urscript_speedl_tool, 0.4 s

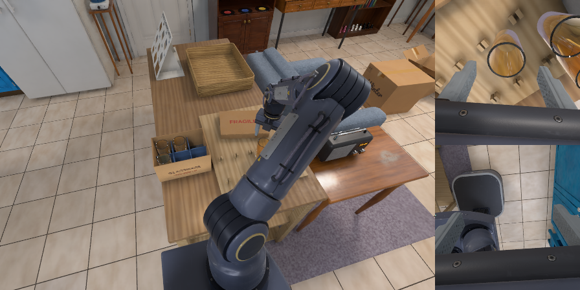R 464 235 -286, 0 100 0, 25 0 -97, 110. L 206 670 576, 0 100 0, 87 0 -50, 75. Base. Head 76 52. Camera 829, 0 78 62, 100 0 0

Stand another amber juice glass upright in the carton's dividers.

speedl(in_tool([0.000, 0.000, 0.000, 0.00, 0.00, 0.00]), a=5) # right
rq_move(0) # right
speedl(in_tool([-0.001, -0.004, 0.029, 0.00, 0.00, 0.00]), a=5) # left
rq_move(82) # left
set_base([0.000, 0.000, 0.000])
set_head([0.00, 0.00])
